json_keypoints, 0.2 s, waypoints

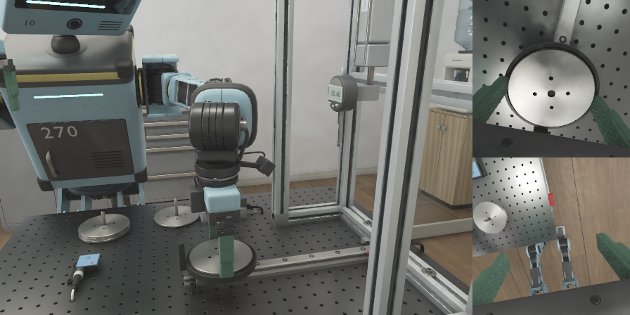R 431 -101 1131, 0 0 -100, 0 -100 0, 110. L 678 312 909, 0 0 -100, 100 0 0, 104. Camera 1193 234 1225, -94 20 -29, 21 98 -2
{"right": {"points": [430.7, -100.9, 1250.7, 430.8, -35.9, 1130.7, 430.6, -165.9, 1130.7]}, "left": {"points": [678.2, 312.1, 1029.0, 740.3, 311.8, 909.0, 616.3, 312.3, 909.0]}}

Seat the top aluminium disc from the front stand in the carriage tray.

{"left": {"points": [678.5, 312.1, 1028.0, 743.2, 311.8, 907.9, 613.2, 312.3, 908.2]}}
